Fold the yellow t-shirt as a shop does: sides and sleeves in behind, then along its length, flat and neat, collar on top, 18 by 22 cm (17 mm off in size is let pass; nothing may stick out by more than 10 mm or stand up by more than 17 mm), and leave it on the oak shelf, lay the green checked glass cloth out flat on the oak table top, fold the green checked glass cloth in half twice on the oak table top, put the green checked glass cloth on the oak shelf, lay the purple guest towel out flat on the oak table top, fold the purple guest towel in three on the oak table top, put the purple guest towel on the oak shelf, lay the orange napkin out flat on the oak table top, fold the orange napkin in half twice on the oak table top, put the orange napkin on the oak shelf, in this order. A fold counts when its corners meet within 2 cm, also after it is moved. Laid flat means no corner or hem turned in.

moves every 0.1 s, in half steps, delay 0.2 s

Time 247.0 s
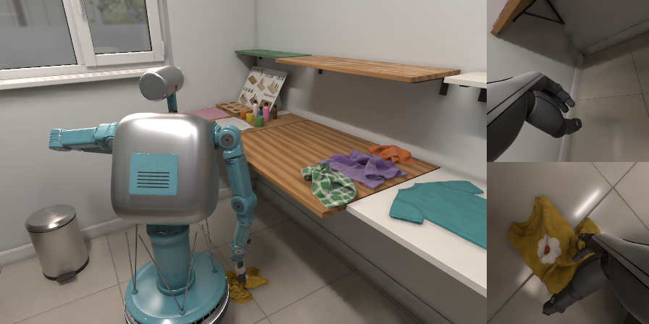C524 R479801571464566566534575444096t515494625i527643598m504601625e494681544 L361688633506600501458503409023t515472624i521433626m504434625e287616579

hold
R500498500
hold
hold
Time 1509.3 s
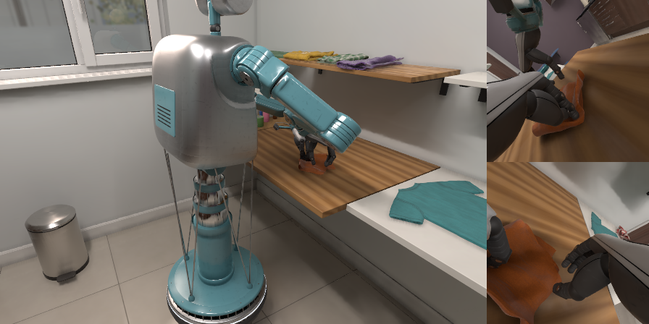C524 R570624524500600496599499485032t515523625i521571625m504570626e564572459 L559633553511595471475531592000t510448620i520461621m506444628e488574617

R508504503497510493500
R508506506499510492500e502506518
R507506505499510492500e515492527
R508506506499510492500e530474533
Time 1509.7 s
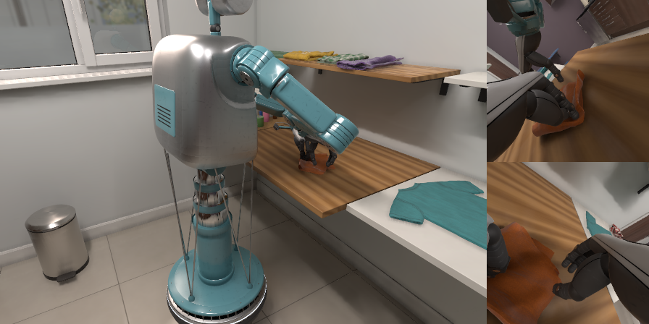C524 R571625525505600495598494479033t515523625i521571625m504571626e564574462 L559632553511595471475531592000t510448620i520461621m506444628e488574617

R508506506497510493500e536464540
R508506503497510493500e533464540
R507508500499508494500e519478525
R503510500
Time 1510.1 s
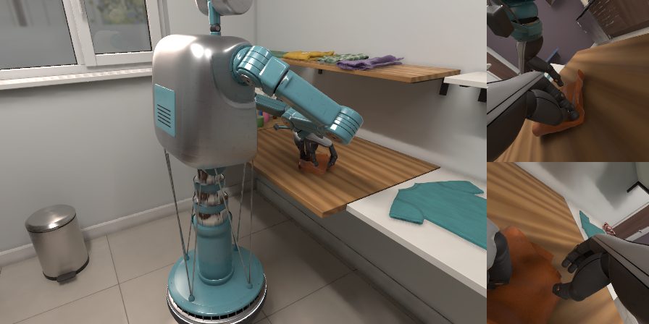C524 R573627526510599493595488472033t515523625i521571625m504571626e569570469 L559632553511595471475531592000t510448620i520461621m506444628e488574617

R500512500
R498512499
R498512499
R497508498
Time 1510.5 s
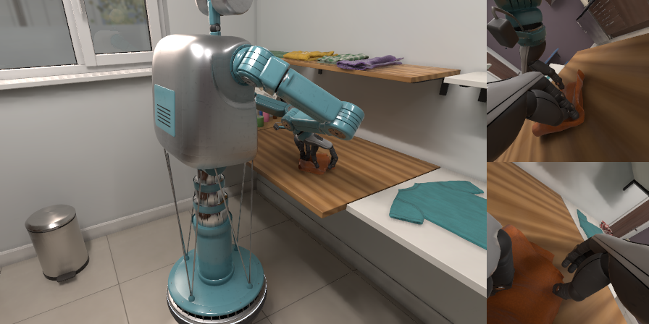C524 R574629526512599493594486469033t515523625i521571625m504571626e571567472 L559633553512595471475531592000t510448620i520461621m506444628e488574617

R494504498
R492502497
R493502495
R493504495500500503500
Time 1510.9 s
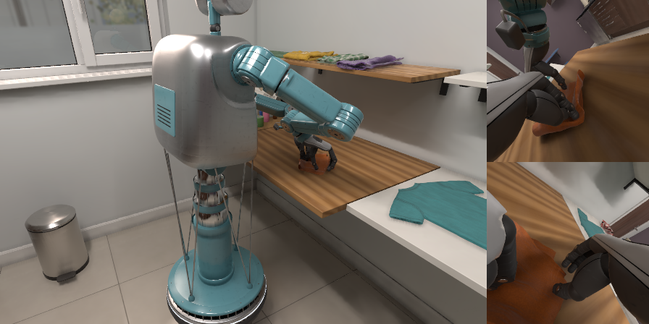C524 R573630525512599493594486469033t515523625i521571625m504571626e570568472 L559633553511595471475531592000t510448620i520461621m506444628e488574617

R497504498501500506500
R498506499503500509500
R501506498505500511500
R504508498504500512500
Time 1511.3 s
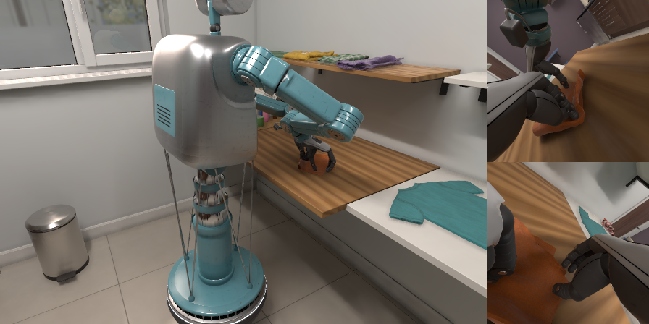C524 R572631525509599493595489469033t515523625i521571625m504571626e570569471 L559633553512595471475531592000t510448620i520461621m506444628e488574617

R503508500504500512500
R503510500504500512500
R501510498503500509500
R501510498501500506500t501499500
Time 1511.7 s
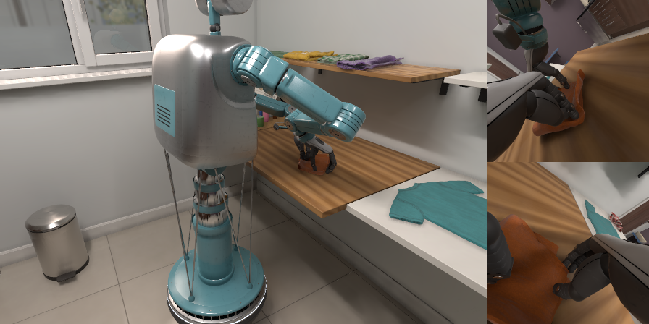C524 R572632525500600497595499469033t514523624i521571625m504571626e570567468 L559632553512595471475531592000t510448620i520461621m506444628e488574617

R501508498500500503500
Rt502499500
hold
R498508499
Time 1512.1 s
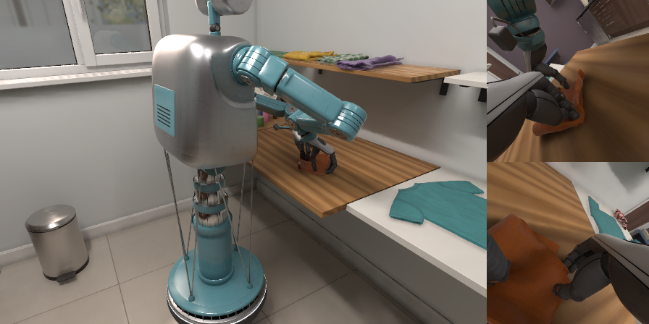C524 R572633525497600498595503469033t514522624i521571625m504571626e571566466 L559633553512595471475531592000t510448620i520461621m506444628e488574617

Rm500501500
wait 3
Ri500502501
hold
hold
Ri500502500
hold
hold
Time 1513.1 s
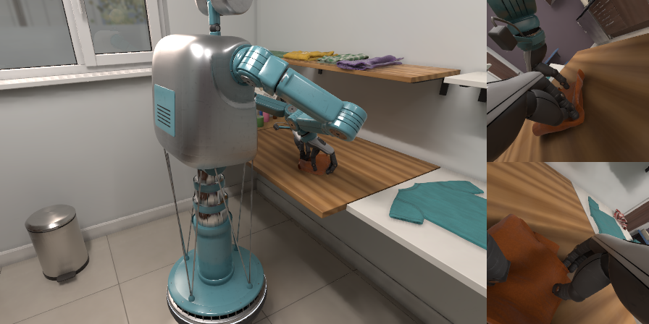C524 R572632525497600498595502469034t515522624i521570626m504572626e571566466 L559632553512595471475531592000t510448620i520461621m506444628e488574617

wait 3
Ri500502501
R498508499t500504500i500497500m500495499
R496508499t500510500i500491500m500494500
R494508501i500495500
R492508501499500504500t500505500i500494500m500495500
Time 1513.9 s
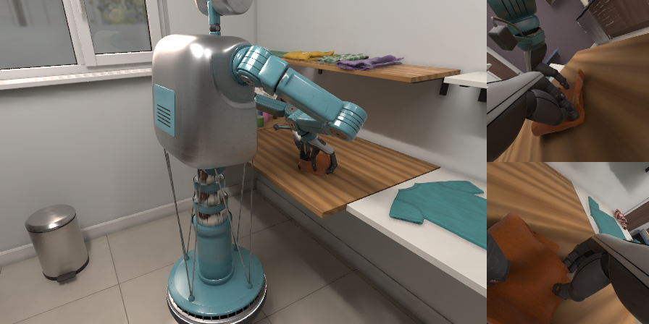C524 R572632525497600498595502469031t515523624i521571625m504569625e571566466 L559632553512595471475531592000t510448620i520461621m506444628e488574617

R492508501t500502499i500497499m500499499
R492510501t502516495i499487497m500494498
R489510502t503529488i499478492m501490496
Rt504532485i499477491m501489496
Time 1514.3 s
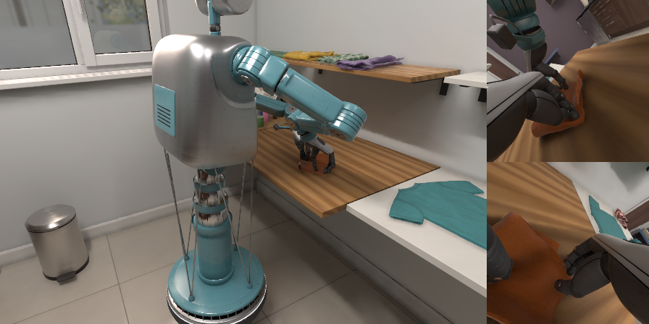C524 R571632525496600498595503469019t515531624i521566625m504564625e570566466 L559633553512595471475531592000t510448620i520461621m506444628e488574617

R494506501500500503500t503522490i499483493
R497504500t503517493i499486495m500495498
Rt503513495i500488496m500495499
Rt503510496i500490496m500496499
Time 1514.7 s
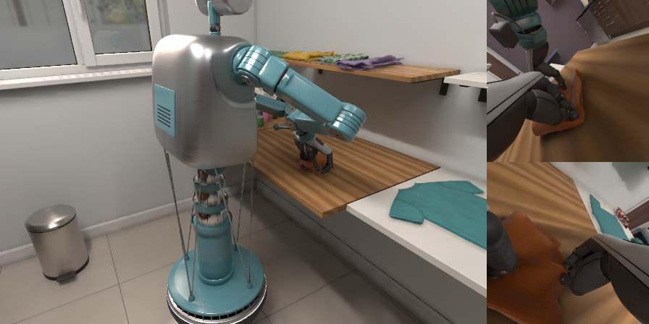C524 R570633525495600499595504469000t514543620i520558623m505559623e570567467 L559632553512595471475531592000t510448620i520461621m506444628e488574617

Rt502505499i500493498m500497500
Rt501501500i500495499m500498500
Rt501499501i500497500m500499500
Rt501498501i500498500
Rt501497501i500499500m500501500
Rt500497501i500501500
Rt500497501m500501501
Rt500497501
Ri500501501
Rt500497501
hold
Ri500502501
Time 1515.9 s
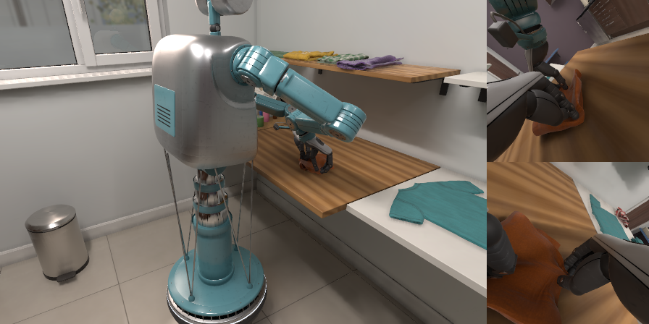C524 R570633525495600499595504469006t515537623i521557625m504559625e570567467 L559632553512595471475531592000t510448620i520461621m506444628e488574617

hold
Rt500498501
hold
hold
hold
Ri500501500
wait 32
Rt501505498i500496499m500498499
Rt502517493i500489496m500494497
Rt504529486i499481492m500490496
Rt505531484i499480490m500490496
hold
R498504499i501480490m501490496
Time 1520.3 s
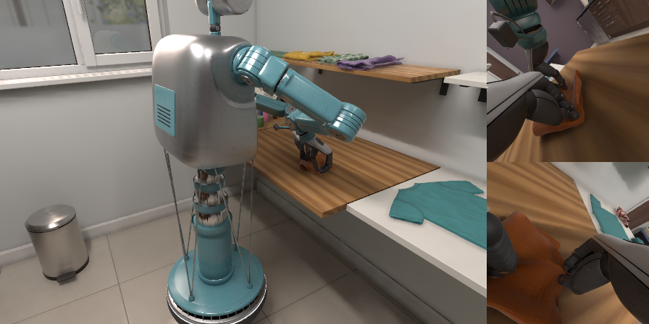C524 R570633525495600499595505469000t515540622i519555624m504556624e570567467 L559632553512595471475531592000t510448620i520461621m506444628e488574617

Rt505531483i500479490m501490495
Rm501489495
Ri500478489
R500504500t505532483
R500502500
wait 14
R502500501
R502494501497498500500
R502490501
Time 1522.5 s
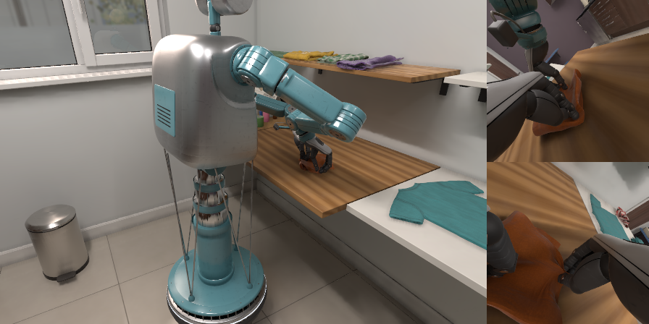C524 R570633525495600499595505469000t515541623i521555624m505556624e570567467 L559632553512595471475531592000t510448620i520461621m506444628e488574617

R502486504499498502500
R502486504499498502500e509488504
R502484504497496500500
R505484503496496502500
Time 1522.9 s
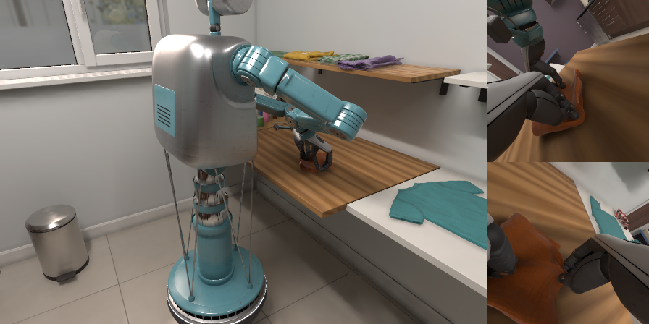C524 R570630526494600497595505470000t515541623i521555624m505556624e571566467 L559632553511595471475531592000t510448620i520461621m506444628e488574617

R504486505498496503500
R505488506499496502500
R508490510498494503500
R509492511498492503500
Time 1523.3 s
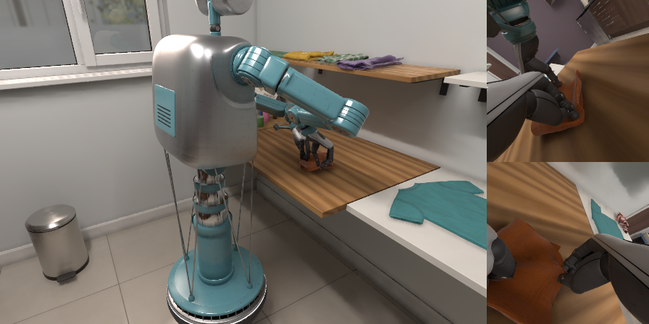C524 R570627527493600495596506473000t515541623i521555624m505556624e572564468 L559632553511595471475531592000t510448620i520461621m506444628e488574617

R511494512498490503500
R511494512499492504500
R511494512499492504500
R511494512500492503500
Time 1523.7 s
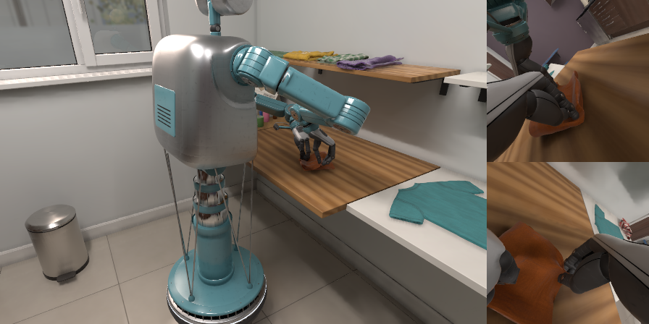C524 R572626529491599493597508479000t515541623i521555624m505556624e573563469 L559632553511595471475531592000t510448620i520461621m506444628e488574617

R509496511499492502500
R508496510499492502500i499477489
R505498506
R503498502499498502500
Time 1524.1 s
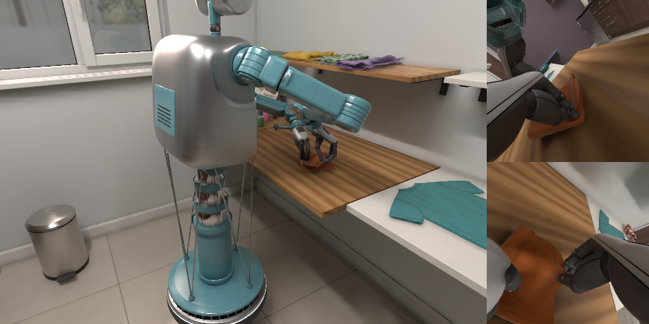C524 R574624531489599492598510484000t515541623i521555624m505556624e574561470 L559632553511595471475531592000t510448620i520461621m506444628e488574617

R502500501
Rt505533482m500488494
hold
hold
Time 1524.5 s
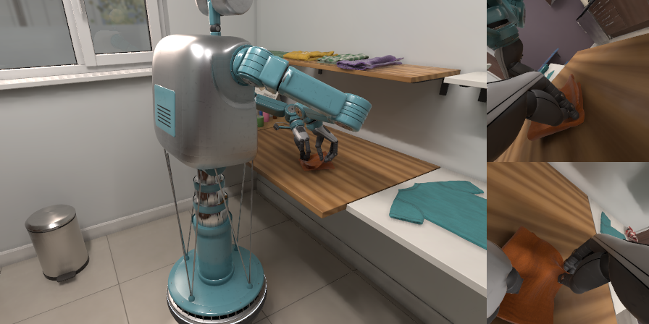C524 R575624532488599491598510486000t515541623i520555625m505555624e575561470 L559632553511595471475531592000t510448620i520461621m506444628e488574617

R500500500
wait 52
R502500501502498501500
R503502502504498501500
R506502502507496500500
R509502501509492501500
R513504502510490502500
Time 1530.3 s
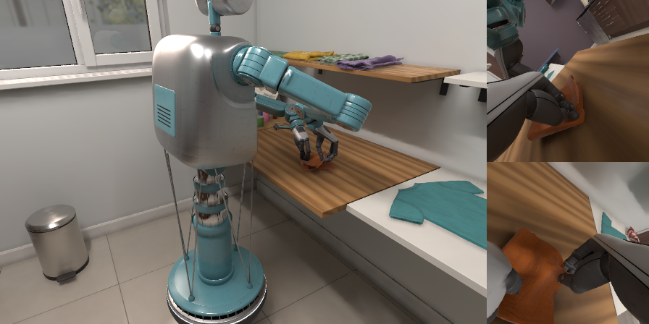C524 R575624532488599492599511487000t515541623i520555625m505555624e574560470 L559632553511595471475531592000t510448620i520461621m506444628e488574617

R515504503512490504500
R515506503512490504500m500489495
R512506504512490501500
R509510501509492501500
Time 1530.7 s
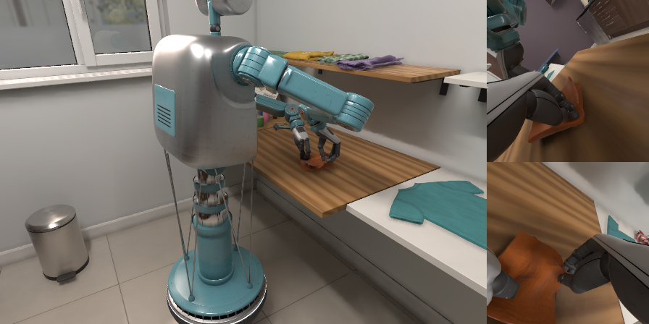C524 R578625533487599499599513494000t515541623i520555625m505555624e574559465 L559632553511595471475531592000t510448620i520461621m506444628e488574617

R506512499506496502500i499477488
R504514498505498503500
R501516498502496504500
R501514498502496504500m500488494
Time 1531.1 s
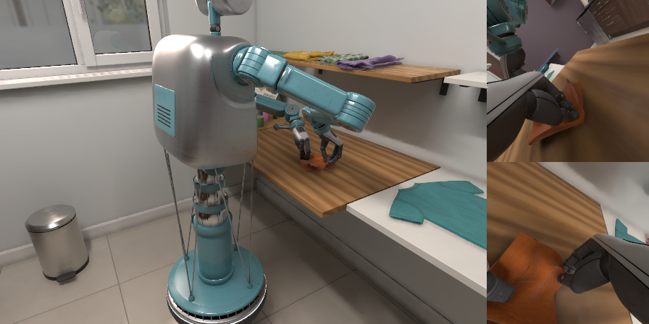C524 R579627534485599504599515501000t515541623i520555625m505555624e573558461 L559633553512595471475531592000t510448620i520461621m506444628e488574617

R501512498503498502500
R501508498
R500506500
hold
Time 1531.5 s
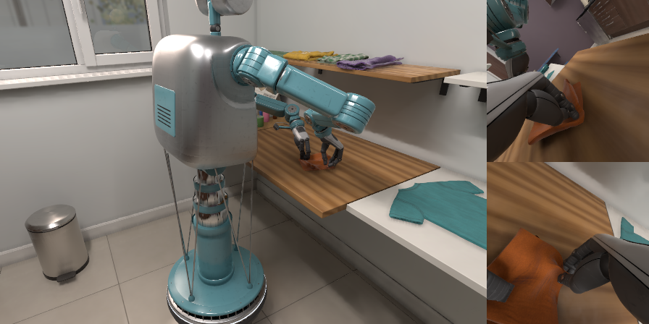C524 R580630533483598506598517503000t516541623i521555625m505555624e572558459 L559632553511595471475531592000t510448620i520461621m506444628e488574617

hold
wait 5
R503500500
Rt503527486i499481491m500492496
R504500501t501509496i500495497m500501499
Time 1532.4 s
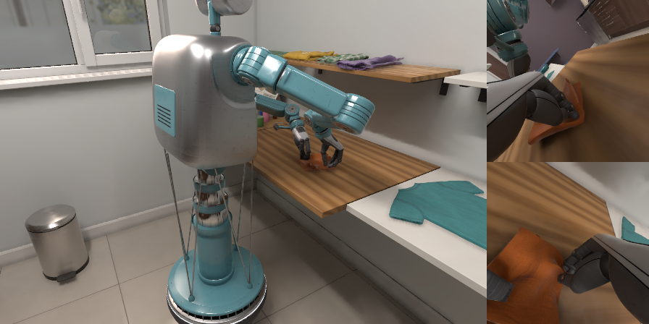C524 R580631533483598506598517503000t516541623i521555625m505555624e572559459 L559632553511595471475531592000t510448620i520461621m506444628e488574617

R507500500t500491501i501508500m499509501
R507500500t500486502i501511501m499511501
R507500500t500484502i501512501m499510501
R506500502t500491501i500506501m500505500
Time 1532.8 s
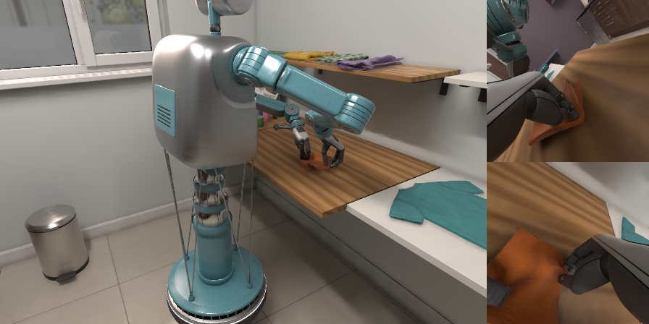C524 R581631533483598506598517503006t515538623i521558624m504560625e572558459 L559633553511595471475531592000t510448620i520461621m506444628e488574617

R504500501t500498500m500501500
R503500500i500499500
hold
hold
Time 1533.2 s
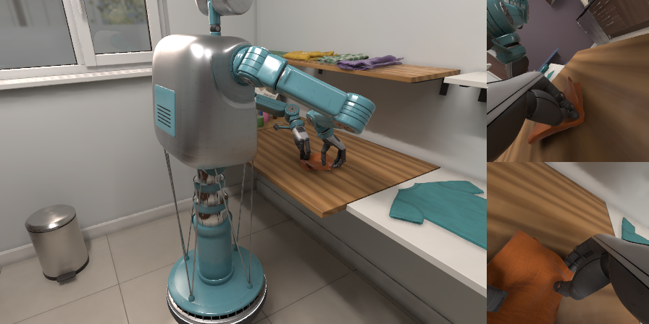C524 R582630533483598506598517503025t515527624i521567626m504567625e572558459 L559632553511595471475531592000t510448620i520461621m506444628e488574617

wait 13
R502500501500500497500
R503500502499500492500e503498507
R503498502497500483500
R506496502496500478500
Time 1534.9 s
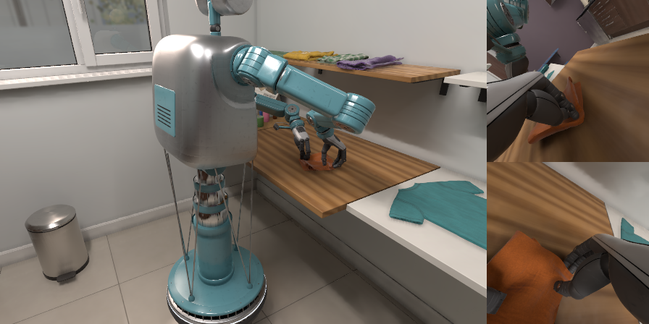C524 R582630533484599506599516503024t515527624i521566625m504567625e572558459 L559633553511595471475531592000t510448620i520461621m506444628e488574617

R506498502498498479500
R507500500498498482500
R509500497499500484500
R511498495499500487500
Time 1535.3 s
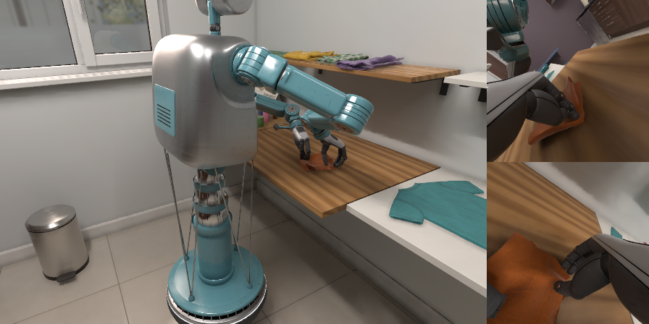C524 R584630534499600504600501504024t515527624i521566625m504567625e572560462 L559633553512595471475531592000t510448620i520461621m506444628e488574617

R512498496500500490500
R512500496501500491500
R512500496501500491500
R512500494500500490500
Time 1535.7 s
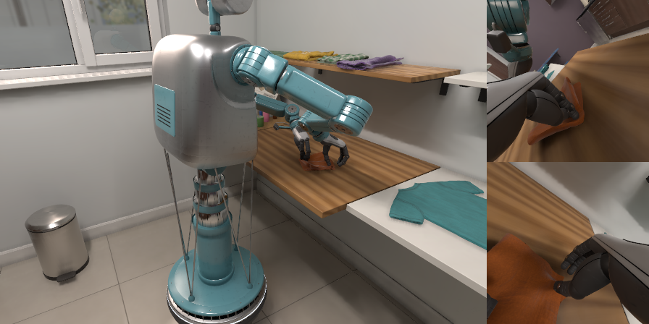C524 R587629533508600504600492504024t515527624i521566625m504567625e572561462 L559632553512595471475531592000t510448620i520461621m506444628e488574617

R513500495
R513502495500500497500
R515500496
R515500496
